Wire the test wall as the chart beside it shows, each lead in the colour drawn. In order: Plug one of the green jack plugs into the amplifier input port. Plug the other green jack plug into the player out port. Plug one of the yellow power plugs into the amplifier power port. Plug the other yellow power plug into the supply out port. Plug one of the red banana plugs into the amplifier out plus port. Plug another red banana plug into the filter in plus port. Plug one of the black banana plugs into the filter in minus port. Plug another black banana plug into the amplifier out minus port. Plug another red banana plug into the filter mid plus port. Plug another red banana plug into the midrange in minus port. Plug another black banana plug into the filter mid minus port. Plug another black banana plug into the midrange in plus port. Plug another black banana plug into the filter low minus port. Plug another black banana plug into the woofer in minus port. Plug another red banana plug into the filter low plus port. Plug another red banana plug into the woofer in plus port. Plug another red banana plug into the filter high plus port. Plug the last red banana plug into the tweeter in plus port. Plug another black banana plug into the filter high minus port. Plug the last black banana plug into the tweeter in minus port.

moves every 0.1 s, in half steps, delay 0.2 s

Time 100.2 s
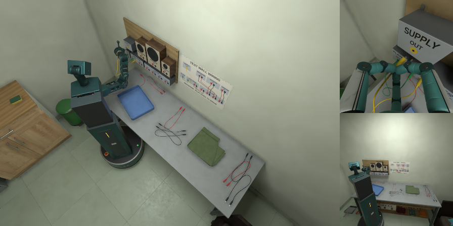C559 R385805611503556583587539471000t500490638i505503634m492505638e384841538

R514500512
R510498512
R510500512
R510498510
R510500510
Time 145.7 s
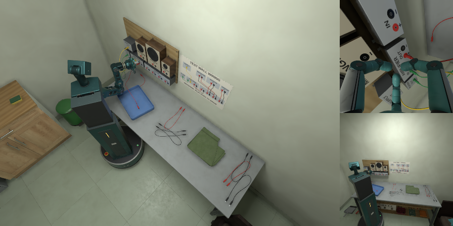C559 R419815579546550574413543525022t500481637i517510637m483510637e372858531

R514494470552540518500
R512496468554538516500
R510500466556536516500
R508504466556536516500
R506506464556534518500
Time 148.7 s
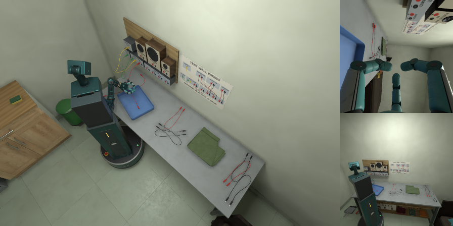C559 R414853522591504460485412455022t500481637i517510637m483510637e346883495

R494556486556538516500
R498550494556540516500
R500546500554540518500
R500542506552540518500
R502538510552540518500
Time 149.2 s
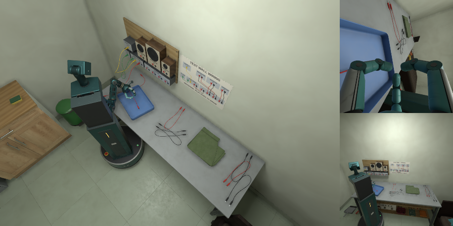C559 R412870518570542442473440424022t500481637i517510637m484510637e349883495

R504536514552542518500
R504538512548544520500
R500542502540540522500
R498548490530534522500
R500550480516520514500
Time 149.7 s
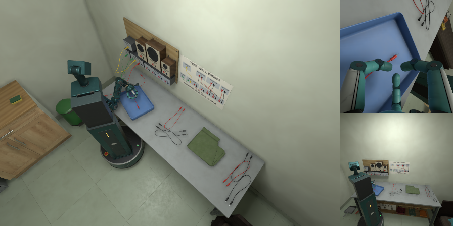C559 R411881521537577449450470419022t500481637i517510637m484510637e356881499

R504544476506508506500
R504526484
hold
hold
hold
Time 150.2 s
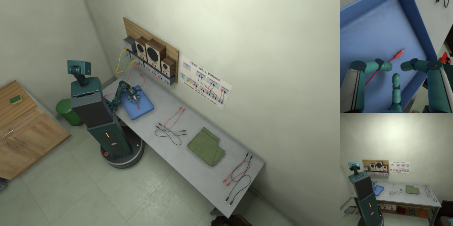C559 R411892517523585453442474423022t500481637i517510637m484510637e356882493

R504512492498498500500
R506524486498496500500
R508532480498492498500
R508532480500492498500
R508532480500494500500
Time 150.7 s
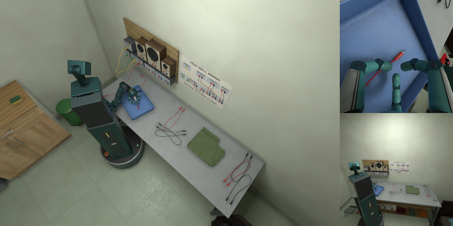C559 R412895515524585453444473422022t500481637i517510637m484510637e355883491

R508532484500496500500
R508526486
R506520490
R504512492
R502508494
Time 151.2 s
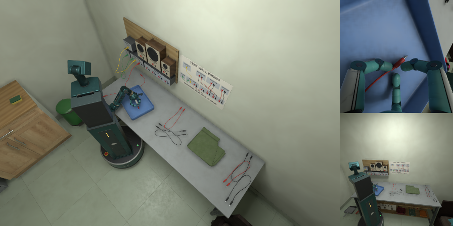C559 R415903510527585454447473420022t500481637i517510637m484510637e350884484

hold
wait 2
R500502502t500506500i496497500m504498500
hold
R500502502i495497500m504498500
R500504500t500505500i495497500m504498500
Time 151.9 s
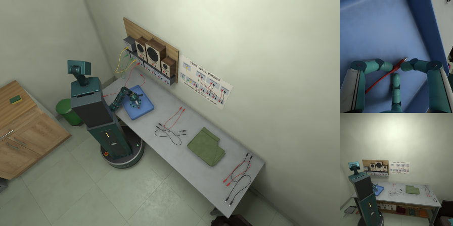C559 R415904509527585454447473420020t500482637i516509637m484509636e349885483

R500504500t500505500i495497500m504498500
Ri499500500m504498500
Rt500499499m504497500
R500506498t500504496i494497496m505497496
hold
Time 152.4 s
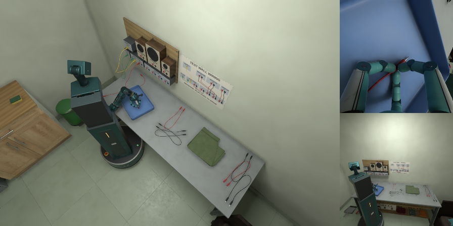C559 R415904510527585454447473420008t500489638i511507637m489506637e349885483

hold
R500482498t500505497i497498499m505497495
R500456500
R506430504504494500500t500506496m507496494
R514418510510488502500i498499500
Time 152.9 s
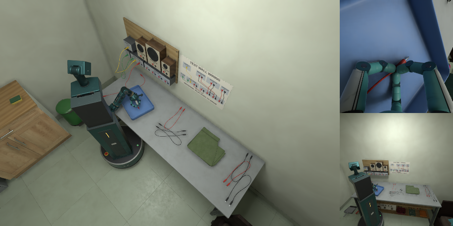C559 R415903510527585454447473420004t500489637i508505634m490506637e349885484

R528430520520474504500t500507496m508495493
R538452526530460506500t500507495i494497496m509495493
R540466528534454504500t500508495i493496496
R536466526536454500500t500508494i494496496m510494492
R528462524536454494500t500509494i494496496m511494492
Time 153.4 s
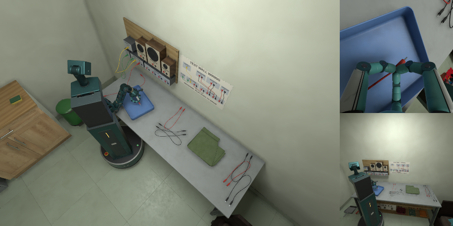C559 R420887514532591472463484408002t500490637i507504634m490506637e361882490

R522456522538454492500i493496495m512493491
R512448518538454488500t500510493i492496494m513493490
R506440516540454484500
R498432516540454482500t500511492i491495493m514492489
R496424518540452482500t500512492m515492488
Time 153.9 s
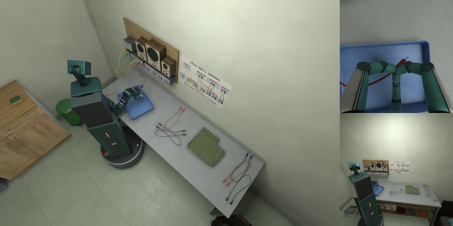C559 R428875521539590517505517402001t500490637i505503634m490506637e369880484

R500410526540448482500t500512491i490494492m515491487
R506398536538442486500t500513490i489494491m516491486
R508396554528440488500
R504404574520438488500t500514489i488493489m517490484
R486426596514442486500i487493489m518490484
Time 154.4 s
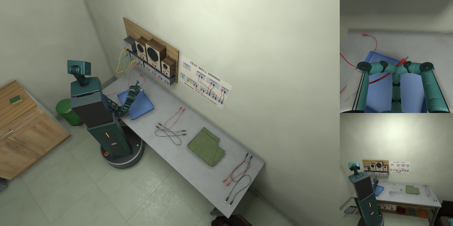C559 R428853529533569564551544426001t500491637i505503634m491505637e381875477

R472450610510448482500t500515488i487492488m518489483
R480472612508460482500
R500488602506472486500
R520496576504486494500t500516487i485491486m520488481
R530500548502496498500t500517486m520488480
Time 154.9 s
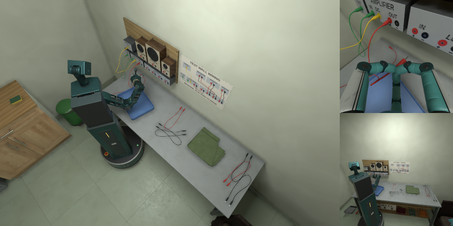C559 R424835554505558582584541466001t500491637i505503634m491505637e398862491

R524502522i484491485m521488479
Rt500518486
Rt500515488i487492488m518489483
hold
R502500500
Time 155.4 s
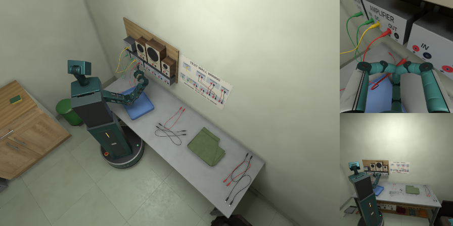C559 R428835566501556583588540472001t500491637i505503634m491505637e401857498

R506500506
R512498514
R516498520502500498500
R518500520
R516502518
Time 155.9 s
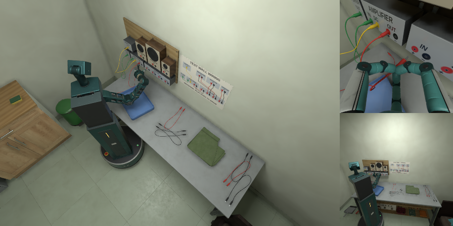C559 R430835568501556583588540472001t500491637i505503634m491505637e401856499

R514500514
R512498512
R510498510
R508500508
R506500508
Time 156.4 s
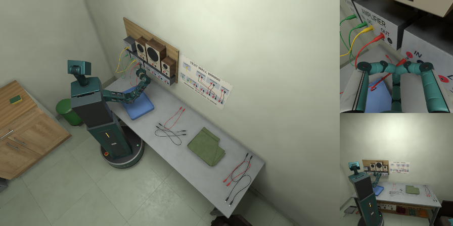C559 R434834572501555583588539473001t500491637i505503634m491505637e403854501

R504500504
hold
hold
R502500502t500516488i486492487m520489482
Rt500519485i483490483m522487477
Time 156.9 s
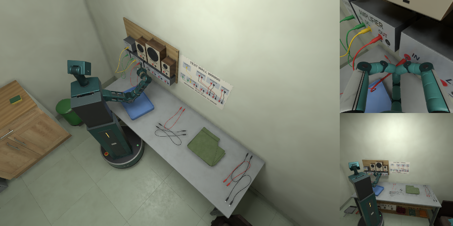C559 R435834573501555583588539473001t500491637i505503634m491505637e404853502

R506500506t500520482i481489480m524486474
R512500512
R516500516t500520483
R516502516
R516502516i481489481
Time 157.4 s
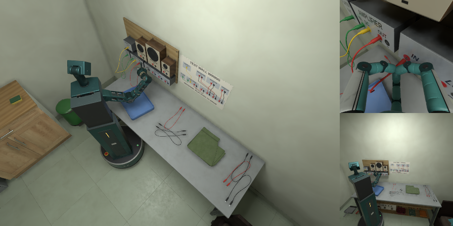C559 R436834574501555583588539473000t500491637i505503634m491505637e404852502

R516502518
R514502516
R512502512
hold
hold
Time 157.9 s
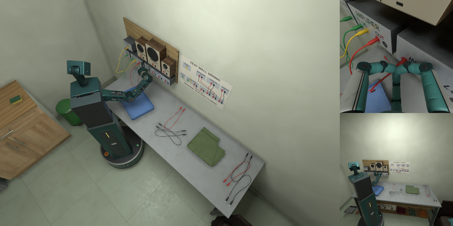C559 R437834576501556583588539473001t500490637i505503634m491505637e405850503

R508500506
R502500502
R500500498
R498500496
R496500496
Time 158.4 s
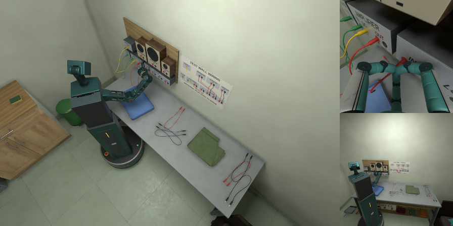C559 R437834576502555583588539472000t500491637i505503634m491505637e405851503

Rt500519484i482490482m523487476
Rt500520483m524486475
Ri481489480m524486474
hold
R498498498t500514487i487493487m518490481
Rt500501495i500500497m504497492
R500496496t500491500i510506502m494503498
R498494492t500490500i511507503m492505499
